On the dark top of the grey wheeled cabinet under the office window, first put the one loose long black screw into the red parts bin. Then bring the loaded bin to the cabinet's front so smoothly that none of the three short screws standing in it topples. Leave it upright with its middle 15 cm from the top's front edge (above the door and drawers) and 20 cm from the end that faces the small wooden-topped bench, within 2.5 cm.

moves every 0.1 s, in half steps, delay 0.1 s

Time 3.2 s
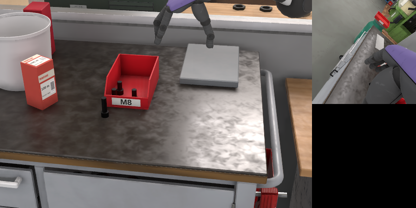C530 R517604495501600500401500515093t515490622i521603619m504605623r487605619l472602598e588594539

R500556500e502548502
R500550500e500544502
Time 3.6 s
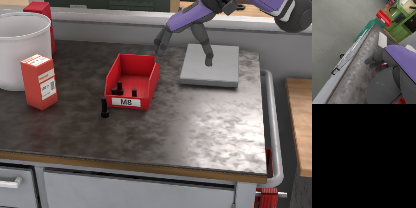C530 R517615495500600500401500515093t515490622i521603619m504605623r487605619l472602598e588603539

R500536500e500540500
R500524500e498532498
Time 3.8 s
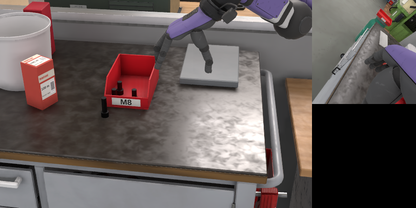C530 R517618495500600500401500515093t515490622i521603619m504605623r487605619l472602598e588608539

hold
hold
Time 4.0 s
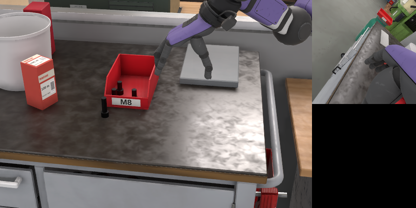C530 R517622495501600500401500515093t515490622i521603619m504605623r487605619l472602598e588611539

hold
hold
